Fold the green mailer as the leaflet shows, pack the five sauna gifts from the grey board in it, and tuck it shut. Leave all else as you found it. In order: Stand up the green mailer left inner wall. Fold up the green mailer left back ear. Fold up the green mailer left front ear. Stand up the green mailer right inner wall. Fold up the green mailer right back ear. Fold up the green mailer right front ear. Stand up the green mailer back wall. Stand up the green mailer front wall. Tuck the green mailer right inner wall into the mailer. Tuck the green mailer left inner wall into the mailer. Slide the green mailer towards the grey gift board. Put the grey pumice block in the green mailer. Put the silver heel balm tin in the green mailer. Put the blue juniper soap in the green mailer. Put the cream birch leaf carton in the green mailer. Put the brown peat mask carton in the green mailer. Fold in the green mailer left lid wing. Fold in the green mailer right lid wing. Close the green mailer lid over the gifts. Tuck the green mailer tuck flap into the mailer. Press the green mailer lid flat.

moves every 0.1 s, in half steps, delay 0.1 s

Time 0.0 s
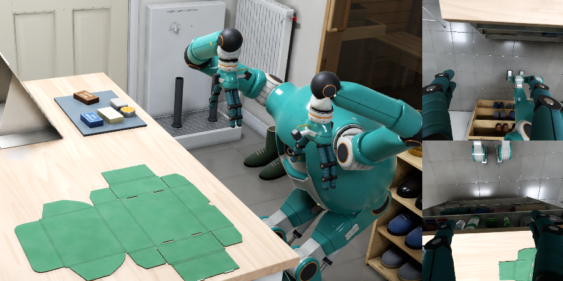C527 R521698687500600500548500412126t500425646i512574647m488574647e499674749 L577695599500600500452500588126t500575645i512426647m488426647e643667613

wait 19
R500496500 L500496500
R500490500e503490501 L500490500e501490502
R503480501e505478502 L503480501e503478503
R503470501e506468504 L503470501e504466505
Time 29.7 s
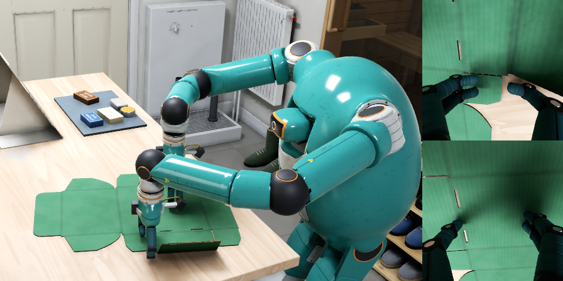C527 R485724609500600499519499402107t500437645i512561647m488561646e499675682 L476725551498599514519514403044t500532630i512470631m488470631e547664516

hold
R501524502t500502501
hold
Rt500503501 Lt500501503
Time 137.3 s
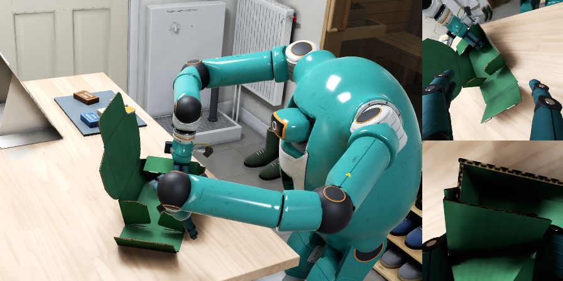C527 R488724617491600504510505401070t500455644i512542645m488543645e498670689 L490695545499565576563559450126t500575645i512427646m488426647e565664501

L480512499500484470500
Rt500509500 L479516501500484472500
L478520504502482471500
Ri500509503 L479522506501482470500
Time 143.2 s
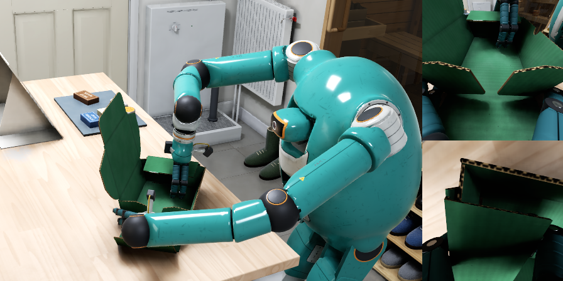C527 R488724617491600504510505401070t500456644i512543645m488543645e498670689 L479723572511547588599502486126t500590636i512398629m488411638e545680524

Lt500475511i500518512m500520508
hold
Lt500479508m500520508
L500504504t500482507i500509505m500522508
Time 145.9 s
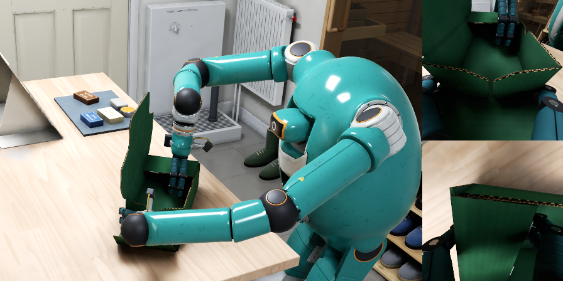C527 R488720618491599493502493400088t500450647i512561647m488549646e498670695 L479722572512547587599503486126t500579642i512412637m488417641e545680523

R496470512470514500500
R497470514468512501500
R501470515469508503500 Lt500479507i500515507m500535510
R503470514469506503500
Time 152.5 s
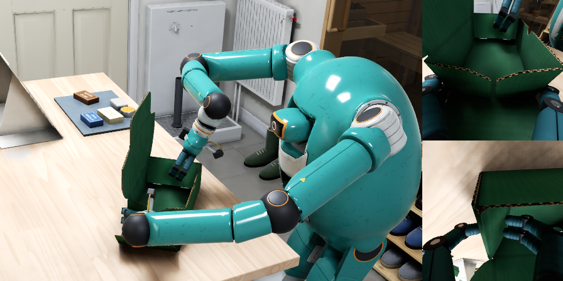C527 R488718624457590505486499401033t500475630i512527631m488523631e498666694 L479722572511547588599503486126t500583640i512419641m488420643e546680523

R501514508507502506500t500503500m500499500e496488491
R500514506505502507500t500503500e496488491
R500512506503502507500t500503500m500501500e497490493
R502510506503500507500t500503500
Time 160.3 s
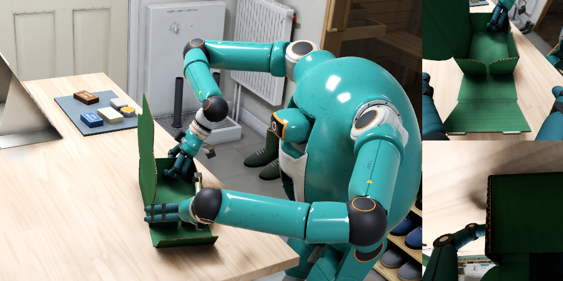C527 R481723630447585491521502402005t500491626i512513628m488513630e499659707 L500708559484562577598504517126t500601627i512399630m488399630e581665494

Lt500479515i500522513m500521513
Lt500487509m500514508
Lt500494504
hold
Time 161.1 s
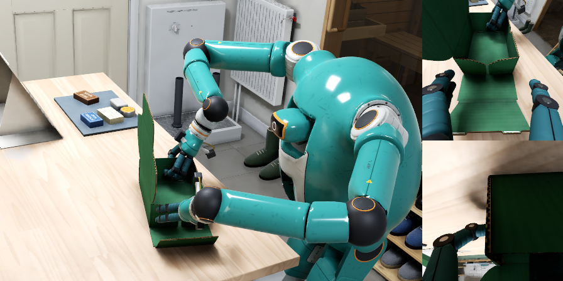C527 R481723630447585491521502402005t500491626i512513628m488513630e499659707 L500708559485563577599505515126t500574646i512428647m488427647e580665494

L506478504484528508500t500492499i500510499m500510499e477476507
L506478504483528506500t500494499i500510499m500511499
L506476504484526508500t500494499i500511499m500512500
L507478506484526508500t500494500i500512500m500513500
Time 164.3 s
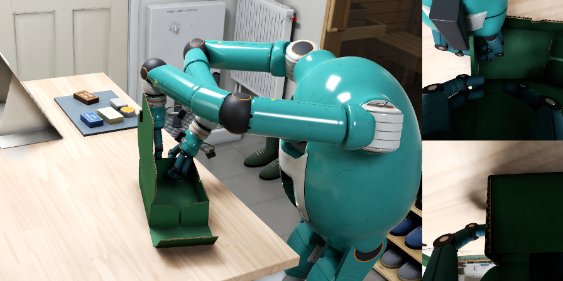C527 R481723630447585491521502402005t500491626i512513628m488513630e499659707 L475702618505599490521489403026t500522629i512479630m488479630e523647571

hold
L497516499
L499530496
L499528496
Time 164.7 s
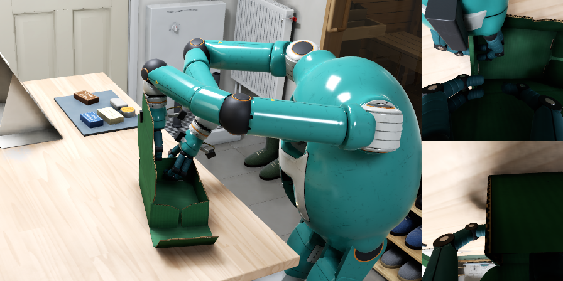C527 R481723630447585491521502402005t500491626i512513628m488513630e499659707 L475703618504599490521489403026t500522629i512479630m488479630e523647570

L499520496
L499516498
L499514498
L497510499
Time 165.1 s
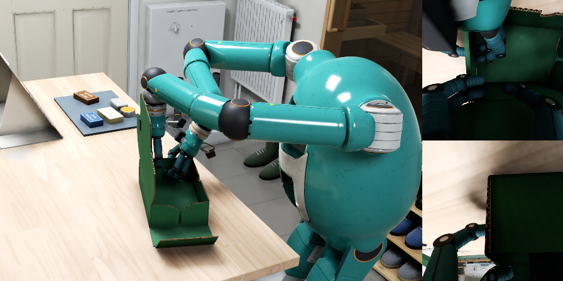C527 R481723630447585491521502402005t500491626i512513628m488513630e499659707 L475708618505599490521489403026t500522629i512479630m488479630e523650569

Lm500499501
hold
Li500499501m500499502
Rt500510496i500492496
R498512501t500509497i500493497m500488493 L499512496m500498502
Rt500508497i500494497 L499516496m500498502
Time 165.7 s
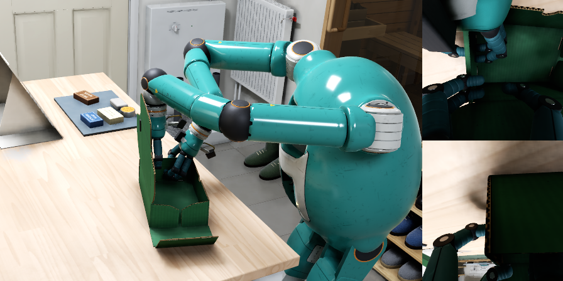C527 R481723630447585491521502402005t500491626i512513628m488513630e499659707 L475709618504600491520490403025t500522629i512480630m488480630e523651569

R498514501t500507498m500489494 L499518496i500499502m500498503
Ri500495497 L499522496
R498514501i500495498 L498524494m500497503
R498514501t500506498i500496498m500490495 L500526494i500498502
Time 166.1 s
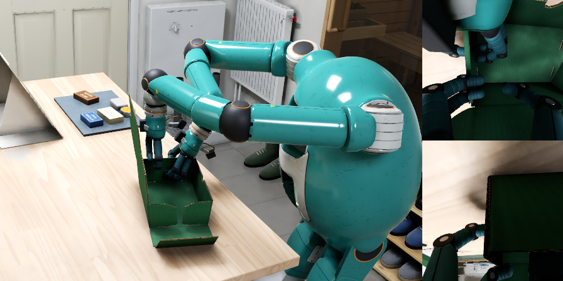C527 R481723630447584491521502402005t500491627i512513628m488513630e499659707 L475709618503600492520492402025t500522629i512480630m488481629e524651568

R498514501 L500526494i500497502m500496504
hold
Li500497503m500495504
hold
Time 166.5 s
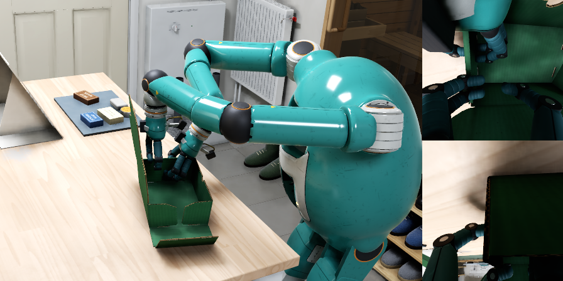C527 R481723630447584491521502402005t500491627i512513628m488512630e499659707 L475709618503600493520493402025t500522630i512480630m488481629e524651568

Li500497503
Rt500505499i500498499m500492496 L499528496m500495505
R498514501i500498500 L499530496i500496503
Rm500493497 L499532496492500496500m500494505
R498516501t500504499 L498534494
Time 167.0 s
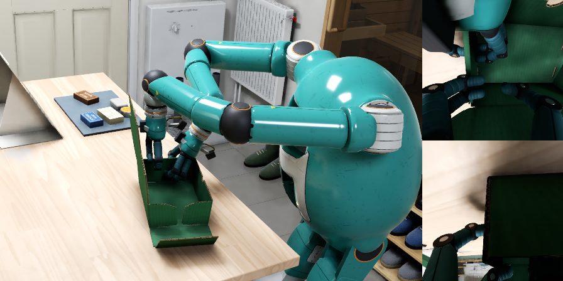C527 R481723630447584491521502402005t500491627i512513627m488512630e499659707 L475709618503600493520493402025t500522630i512480630m488481630e524651567

Ri500499500 L500536496m500493505
R496516501 L500538496i500495504
Rm500494498
Lm500492506
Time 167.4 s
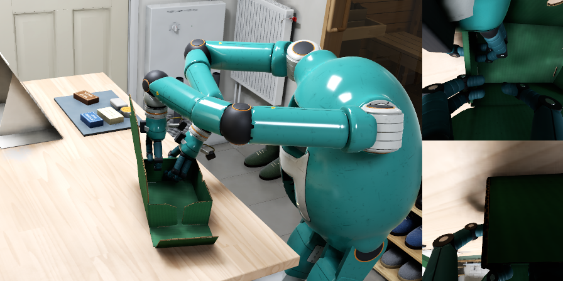C527 R481724630447584491521502402005t500490627i512513628m488512629e499660707 L475709618502600494520494402025t500522630i512480630m488481630e524652567

hold
hold
Rt500508497i500496499m500492497 L499524496m500492506
R499512503t500510495i500495498m500490496 L499512498i500494504
L498502501m500492505
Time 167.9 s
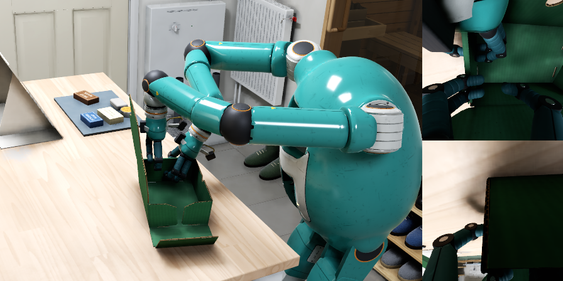C527 R481724630447584491521502402005t500490627i512513628m488512629e499660707 L475709617503600494520494402026t500522630i512479631m488480631e523652567

L498494505
L497494510i500498501
L499498513i500502498m500496501
R498510501 L498506507i500504497m500498500
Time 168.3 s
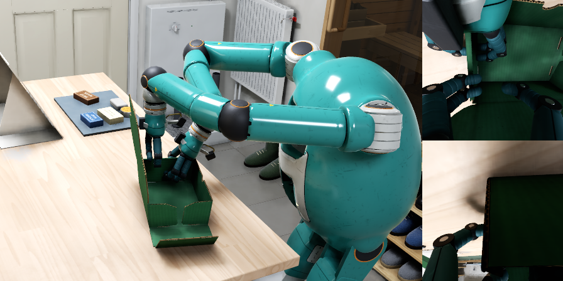C527 R481724630447585491521502402005t500491627i512513628m488512629e499660707 L474707618504599491520490403030t500522629i512475634m488475635e523650569

L499514503m500499499
R498510501500500500500 L500520500m500499499
L501522497m500499499
L500526496
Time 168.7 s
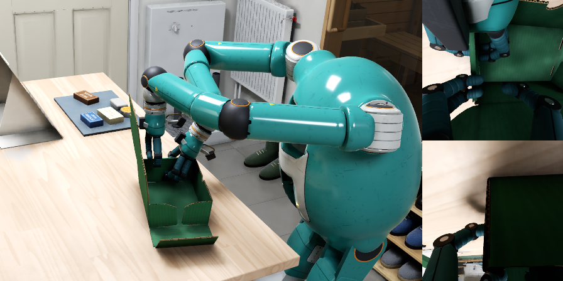C527 R481724630447584490521502402005t500491628i512513628m488512629e499660707 L474708619504599491520490403027t500522629i512478631m488478631e523651571

L500528494m500499502
L502532493e500510500
L501534491
Rt500510494m500490496 L501534491
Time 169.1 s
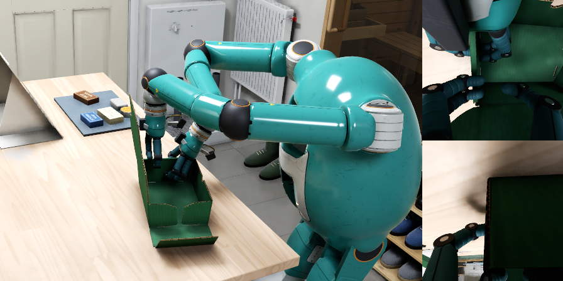C527 R481724630447584490521502402005t500491627i512513628m488513630e499660707 L474709620503600492520492402026t500522630i512480629m488479628e523651570

Lm500498505
R498508501 Li500498503m500497506
Li500497504m500497507
L502532489m500496507
R500510500t500508495i500497498m500492497 L502534489i500496505m500496508
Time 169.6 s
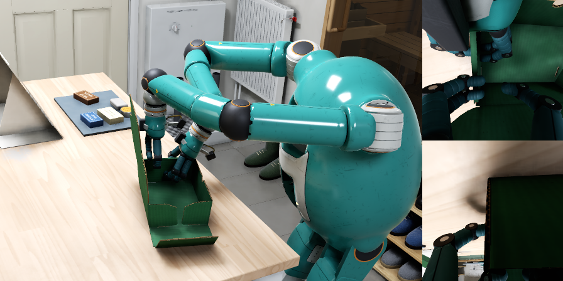C527 R481724630447584490521502402005t500491627i512513628m488513630e499660707 L474709620503600493520492402025t500522630i512481628m488480628e523651570

Rt500507496i500498499m500493498 L502536489i500496505
R500512500t500506496 L501538487i500495505m500495508
Rm500494499 L501540487i500495505m500495508
Rt500505497i500498499 Li500494505m500495508
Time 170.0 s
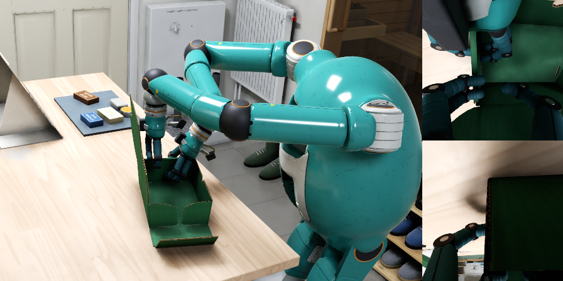C527 R481724630447584490521502402005t500491627i512514628m488513630e499660707 L474709620502600493520493402025t500522630i512481629m488480629e523651570

Ri500499500 Li500494506m500494509
Li500493506
Rm500495499
Lm500493509
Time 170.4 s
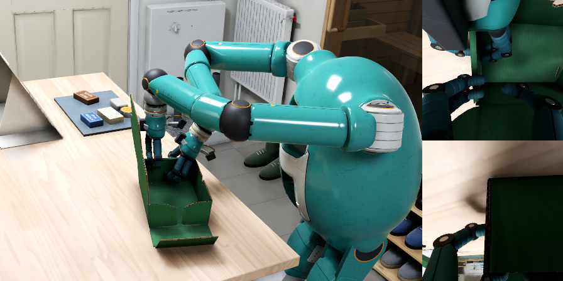C527 R481724630447584490521502402005t500491627i512514628m488513630e499660707 L474709620502600494520493402025t500522630i512481630m488480630e524651569

Rt500503499m500496499 Li500492505
R498508501t500501500i500499500m500498500
R498506501t500499500i500501500m500501500
Rt500498500i500502500m500502500 Li500492505
R498502501500500500500t500498500i500503500m500502500 Lm500493508
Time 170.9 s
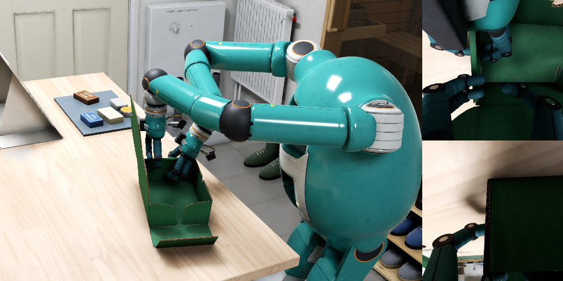C527 R481724630447584491521502402007t500490627i512514629m488514631e499660707 L474709620502600494520494402025t500522630i512481631m488480630e523651569

R498500501t500498500 Li500491504
R496498501i500501500m500501500 L502540489m500492508
R496498500i500498500 L501534491
Ri500497500 L502526493494498496500i500491504
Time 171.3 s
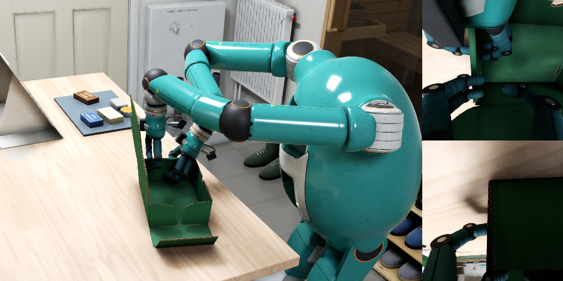C527 R482724631447584490521502402011t500488627i512517629m488516631e499660708 L474709619502600494520493402026t500522629i512480631m488479631e523651569

R497502499500500500500 L501520497497498497500m500493508
R498502501t500497501i500499501 L500514500497500497500i500492503
L499508503497500499500
L500502504i500496501m500495504
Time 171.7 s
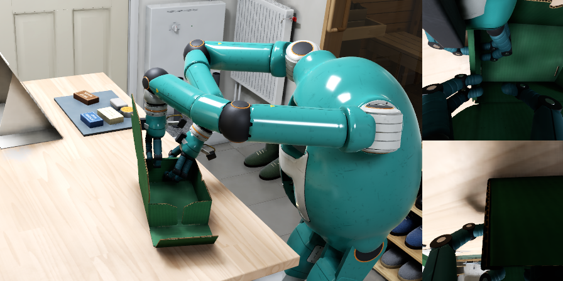C527 R482724630447584490521502402011t500487628i512514629m488516631e499660708 L474708619502600494520494402029t500522629i512475633m488477634e523650568

Rt500499500 L501496502i500498500m500496502
L500490500i500503498m500497500
L500492500i500506497m500501497
Li500506497m500505494
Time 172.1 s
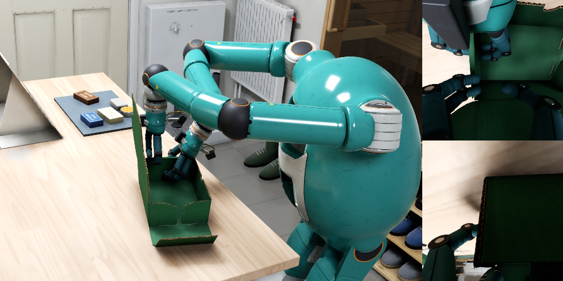C527 R481723631446584490521502402013t500485628i512514630m488516631e499660708 L474706620502600493520493402032t500522629i512473634m488473637e523649569

L500504500
hold
Lm500502498
Li500501500m500501499
R500506500 L502506499
R502508499 L502508499
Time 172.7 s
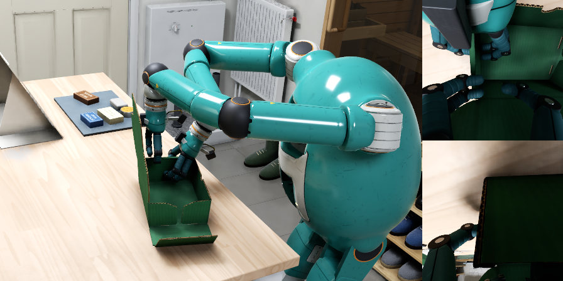C527 R481723630447584490521502402013t500485628i512514630m488516631e499659708 L474705620502600493520493402026t500522630i512479631m488479631e523649569

R502508499
hold
hold
R501504502t500498501i500502500m500502500 L502500499t500503500i500497500m500497500
Rt500487501i500511500m500511500 L502494499500500500500t500511500i500489500m500489500
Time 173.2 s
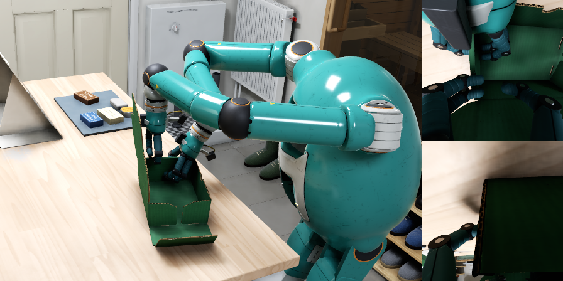C527 R481724630447584490521502402013t500485628i512514630m488516631e499660708 L474706620502600493520493402026t500522630i512479631m488479631e523649569

Rt500480504i500520505m500519504 L500480500t500514506i500481511m500481511
Rt500480510i500526516m500525515 L501470497t500516513i500484513m500484513
Rt500481515m500519514 L510470486507500502500t500512513
R500502500m500511509 L519478471515500505500i500494506m500494506
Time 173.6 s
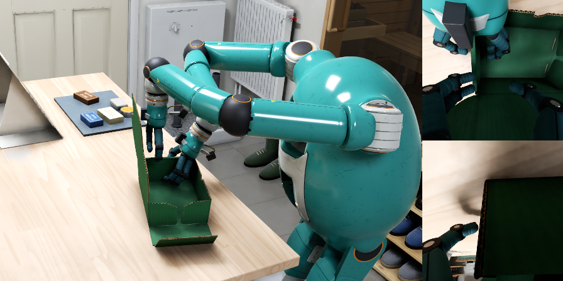C527 R481724631446584490521502402053t500466635i512534639m488537640e499660708 L475700619501600494520493402060t500538638i512461641m488461641e524647568

R500506500i500510505 L525486459517500506500e512498406
Ri500510503 L527494453519500506500t500501501
R500506500t500499500i500512503 L527496453519502506500
R500502500t500500499i500514503 L528494455520502507500t500501500
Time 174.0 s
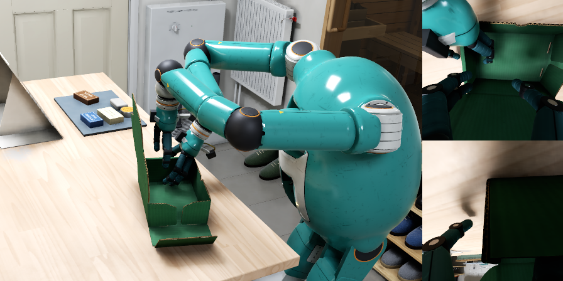C527 R482723631447584490521501402066t500456645i512536644m488543645e499659709 L481697611496600507520508402069t500543644i512457645m488457645e526646550

R499500498i500514502 L527494453520500507500
R501498497i500512501 L527496453519500506500
R502494499 L530496455519502506500
R500490500i500501500 L530494455520502507500
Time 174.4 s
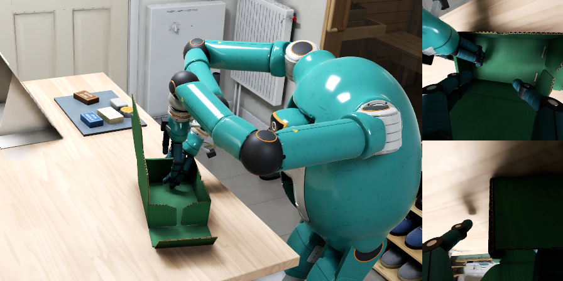C527 R482722631447584490521502402073t500456644i512549646m488543645e499659708 L487696601489597521518523404070t500544644i512457645m488457645e534650530

R498490501i500494499 L528494455520500507500
R500492500i500492499 L527496453521500505500
R500496496504500492500 L523496436526502505500
R502500493505502485500 L518496418532504505500e594520420
